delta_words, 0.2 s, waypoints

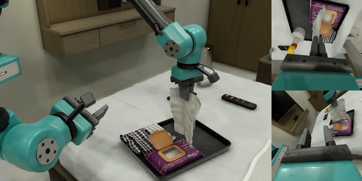R -107 334 607, 51 0 86, 75 50 -44, 40. L 158 432 849, 0 100 0, -87 0 -49, 2. Camera 1170, -1 44 90, 100 2 0

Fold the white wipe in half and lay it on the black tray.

L left 1 down 13 near 1 tipaway 0 close 2
